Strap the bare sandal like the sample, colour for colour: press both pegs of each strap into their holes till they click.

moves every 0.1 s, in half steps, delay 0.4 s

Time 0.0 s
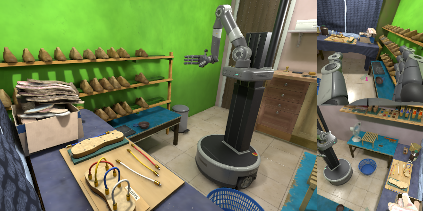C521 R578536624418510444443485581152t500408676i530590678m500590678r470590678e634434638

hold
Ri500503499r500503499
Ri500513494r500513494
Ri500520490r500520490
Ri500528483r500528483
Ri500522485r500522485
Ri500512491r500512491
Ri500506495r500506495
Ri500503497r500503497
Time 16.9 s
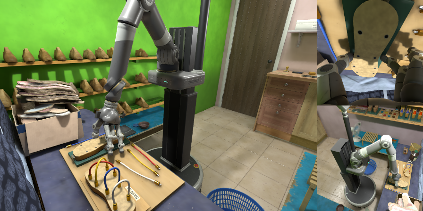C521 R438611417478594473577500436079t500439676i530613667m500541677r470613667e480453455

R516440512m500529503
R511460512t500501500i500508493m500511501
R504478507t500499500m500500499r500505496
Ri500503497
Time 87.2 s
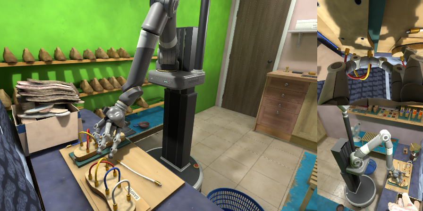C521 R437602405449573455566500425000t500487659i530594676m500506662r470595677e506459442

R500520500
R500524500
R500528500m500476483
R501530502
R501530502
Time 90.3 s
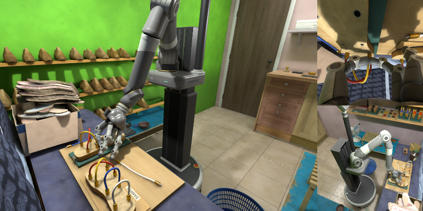C521 R437605406448573455566500425000t500486658i530596676m500506660r470596676e507462440

Rm500486491
Rt500509494r500499500
Rt500510494i500499501m500485491r500498501
Rm500484490r500498501
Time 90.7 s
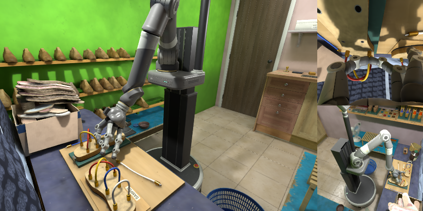C521 R437603406449573455566500425000t500486659i530607670m500506662r470607670e507460442

Rt500511493i500498502m500483489r500498501
Ri500497502r500498502
hold
Rt500503495i500503498m500493493r500503498
R500498500t500488499i500513491m500514499r500512491
Rt500478502i500516489m500525500r500516489
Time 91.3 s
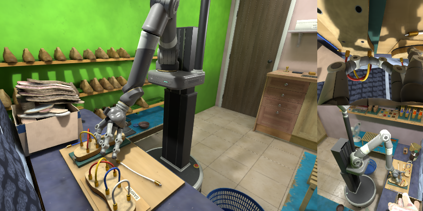C521 R437603406449573455566500425000t500487660i530607670m500506662r470606670e507460442

R501496502t500478502i500515488m500527502r500515489
R505492506t500484501m500520501
R511486509r500503497
R516470515497500500500i500505496
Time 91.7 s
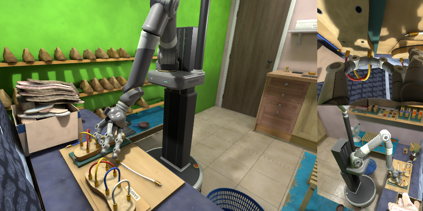C521 R437603406449573455566500425004t500483658i530613666m500510659r470613666e507460442

R517450517494502500500i500505496r500503497
R512426514490504501500
R505410512484508500500r500504496
R495408518479516492500
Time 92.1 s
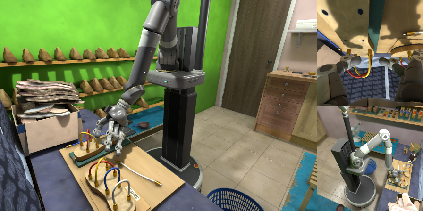C521 R439601408449573455566500425047t500464659i530620661m500535661r470622659e508458443

R489416523474526483500
R484436527471538473500r500504496
R487456527471546464500
R487472527472548458500
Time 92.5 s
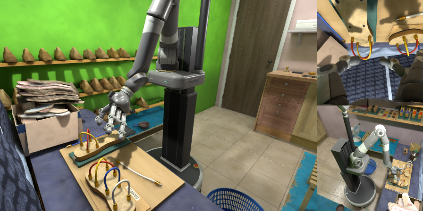C521 R441583411447569451562492422050t500462660i530624657m500536661r470622660e511445454

R487482525470550457500
R487488525473552457500
R489492523475554456500
R489494523476554457500
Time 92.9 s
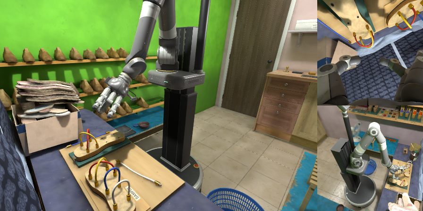C521 R439570417448571451531463413050t500463660i530625657m500536661r470622660e506432472

R487496525477556459500
R487498525479558460500
R488500526481558461500
R488500526483558462500
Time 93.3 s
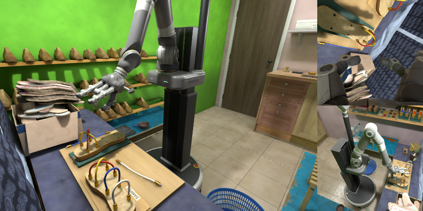C521 R436568422454577456479442421050t500463660i530625657m500536661r470622660e499427483

R488502526484560464500
R488506526487562464500
R487508525488564465500
R488512526491566468500
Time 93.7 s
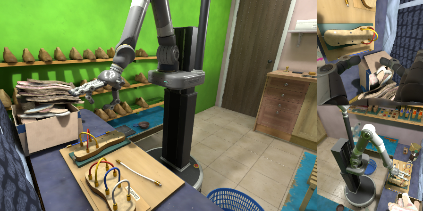C521 R433568428460584463432446451050t500463660i530625657m500536661r470622660e495425490

R488516526494566468500
R488524526496566469500
R485532529499568469500
R487546530503566470500
